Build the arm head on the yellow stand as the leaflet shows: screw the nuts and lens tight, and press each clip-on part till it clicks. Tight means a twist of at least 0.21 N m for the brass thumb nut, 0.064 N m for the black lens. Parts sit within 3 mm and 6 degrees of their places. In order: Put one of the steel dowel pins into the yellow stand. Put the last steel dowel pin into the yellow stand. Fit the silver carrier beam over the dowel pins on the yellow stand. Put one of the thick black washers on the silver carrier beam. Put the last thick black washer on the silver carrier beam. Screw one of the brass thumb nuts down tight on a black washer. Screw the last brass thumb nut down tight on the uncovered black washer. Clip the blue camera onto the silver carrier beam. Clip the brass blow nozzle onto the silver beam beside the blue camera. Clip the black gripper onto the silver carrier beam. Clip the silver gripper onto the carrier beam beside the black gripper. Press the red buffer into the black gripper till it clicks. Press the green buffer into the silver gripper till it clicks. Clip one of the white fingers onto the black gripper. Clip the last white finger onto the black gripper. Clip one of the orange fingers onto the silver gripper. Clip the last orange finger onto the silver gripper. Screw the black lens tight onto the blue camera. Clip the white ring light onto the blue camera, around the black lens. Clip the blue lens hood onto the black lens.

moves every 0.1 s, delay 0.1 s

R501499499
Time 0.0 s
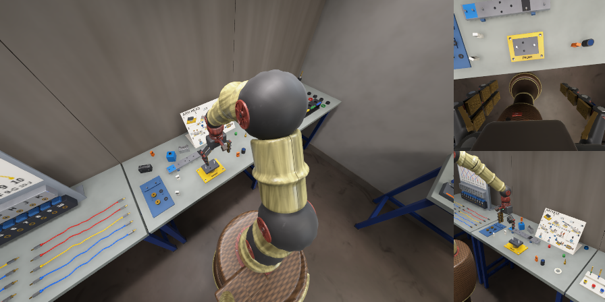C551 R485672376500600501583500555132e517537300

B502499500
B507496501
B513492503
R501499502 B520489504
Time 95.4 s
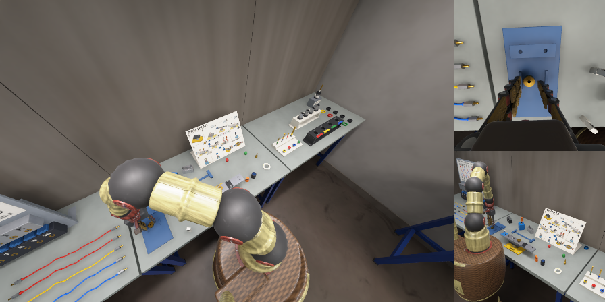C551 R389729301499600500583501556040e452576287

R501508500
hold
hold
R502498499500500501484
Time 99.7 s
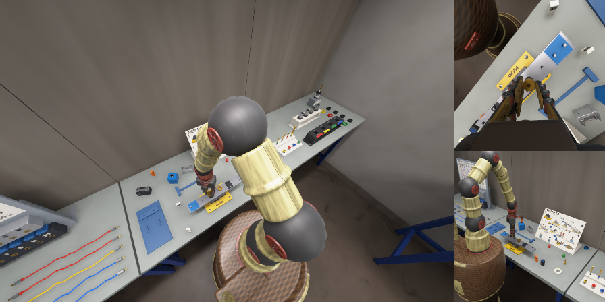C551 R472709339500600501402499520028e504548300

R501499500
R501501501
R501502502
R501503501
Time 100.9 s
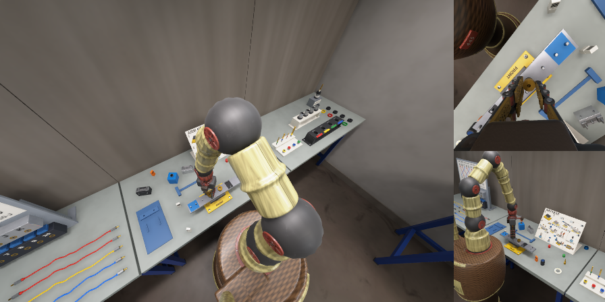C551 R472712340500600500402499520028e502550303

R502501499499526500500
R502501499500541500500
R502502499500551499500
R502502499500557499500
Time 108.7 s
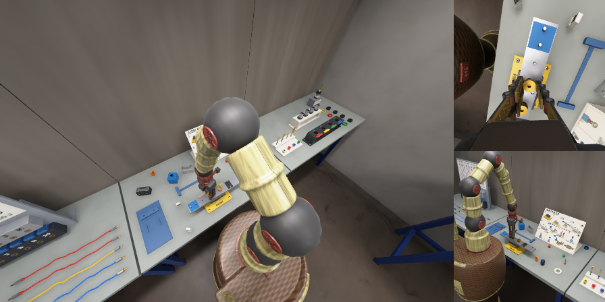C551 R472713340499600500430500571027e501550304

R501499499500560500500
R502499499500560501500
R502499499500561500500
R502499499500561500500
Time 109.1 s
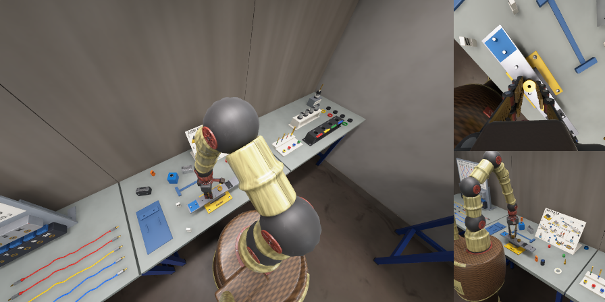C551 R472713339500600500510500599027e501550304

R502499499500560500500
R502499499500560500500
R501499499500561500500
R501499499500561500500
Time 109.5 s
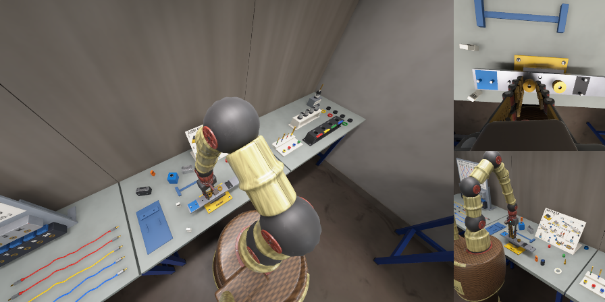C551 R472713339500600500589500546027e501550304

R501499499500560500500
R501499499500560500500
R501499499500560500500
R501499499499561500500
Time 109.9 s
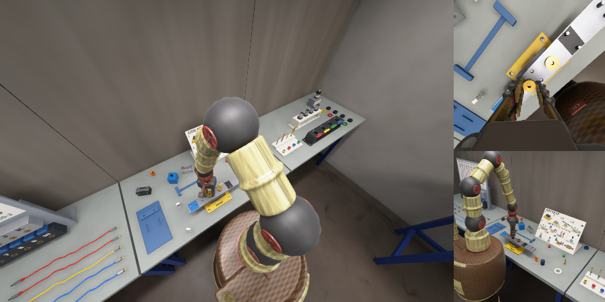C551 R472713339500600500596501470027e501550304

R501499499499561500500
R501499499500560499500
R501499499500560499500
R501499499500560500500
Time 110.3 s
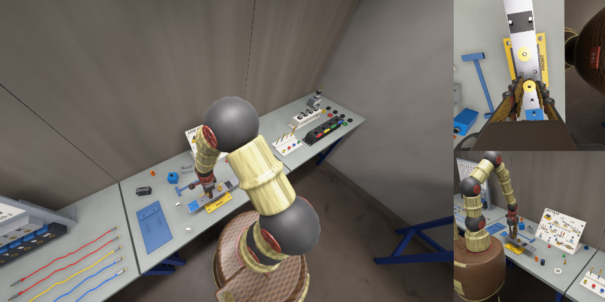C551 R472713339500600500527500404028e501550304

R501499499500559500500
R501499499500549500500
R501499499500535500510
R501499499500522500509
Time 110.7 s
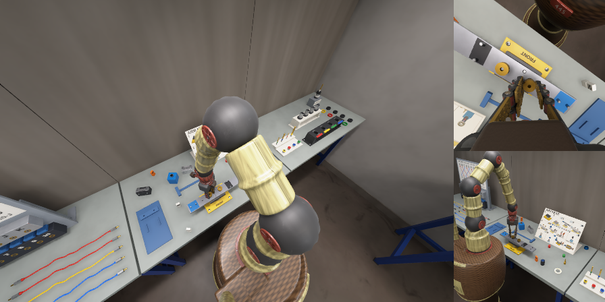C551 R472713339500600500453500412027e501550304

R501499499500510500500
R501498499500493500500
R501498499500477500500
R501499500500461500500
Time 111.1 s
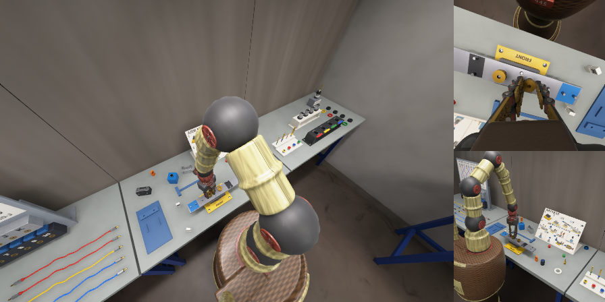C551 R472713339500600500449500414033e501550304

R501499500500450500500
R501499500500445501500
R501498500499443501500
R502498500499443500500
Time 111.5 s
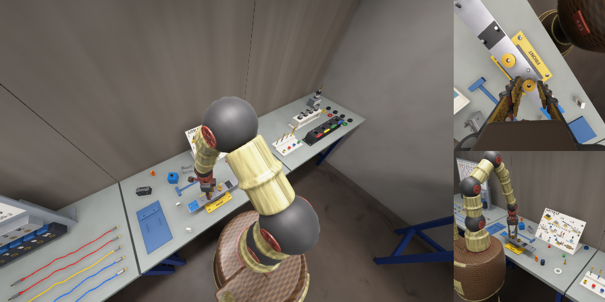C551 R472714339500600500518500402037e501550304

R502498500500444500500
R501499499500444501500
R501499499500443501500
R502499500500443501500
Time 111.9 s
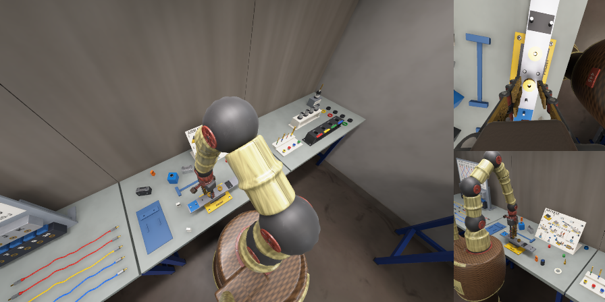C551 R472713339500600500585500447037e501550304

R502499500500444500500
R502498500500444500500
R501498500500443500500
R501498500499444501500
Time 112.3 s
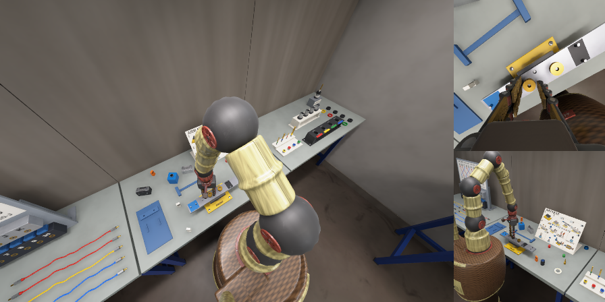C551 R472713339500600500596500527037e501550304

R501499500499444501500
R501499500500443500500
R502499499500443500500
R501498499500444501500
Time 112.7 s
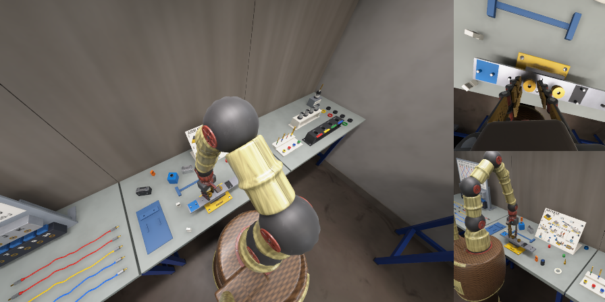C551 R472713339500600500545500589037e501550304

R501498500500444501500
R502499500500443501500
R502499500500443500500
R501499500500444500500
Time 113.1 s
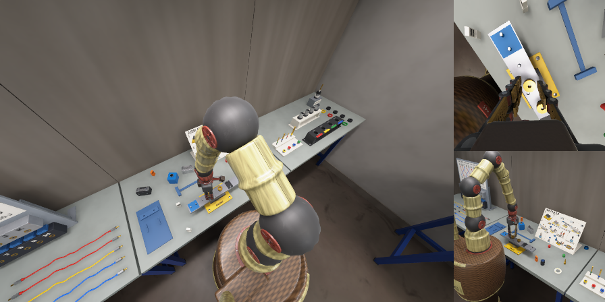C551 R472713339500600499465500594037e501550304

R501498499500444501500
R501498499500444501500
R502498500500444501500
R501499500500443501500
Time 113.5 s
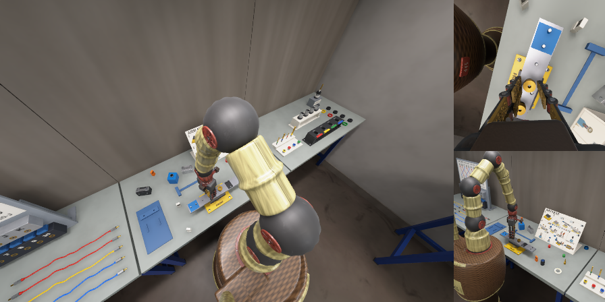C551 R472713339500600500412500547037e501550304

R501499500500445501500
R501499500500455500500
R502498500500468500487
R502498499500482500500
